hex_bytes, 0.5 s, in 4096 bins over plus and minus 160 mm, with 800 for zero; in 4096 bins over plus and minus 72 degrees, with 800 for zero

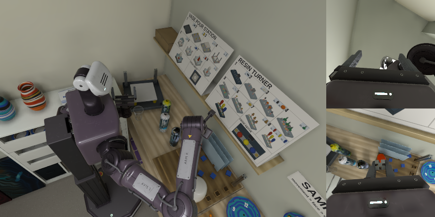R 277 788 507, 36 82 45, 77 1 -63, 24. L -154 745 723, 0 -100 0, -99 0 -13, 110. Base. Camera 1174, 7 78 63, 100 -9 0

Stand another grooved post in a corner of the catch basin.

7F28037FC800800800FFF7EC80080480080080000080E82C840
